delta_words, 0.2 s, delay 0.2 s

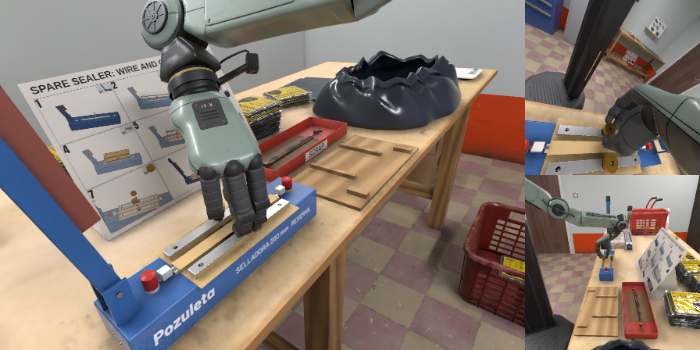R -50 252 356, 0 100 0, 38 0 -92, 20, tips 19 35 149, 31 75 150, 9 73 150, -13 49 80. Base. Camera 352, -4 48 88, 100 9 0

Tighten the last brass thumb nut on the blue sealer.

R right 1 down 1 away 1 cw 31 close 18t502517496i499491497m499494497r500500495 B500500500
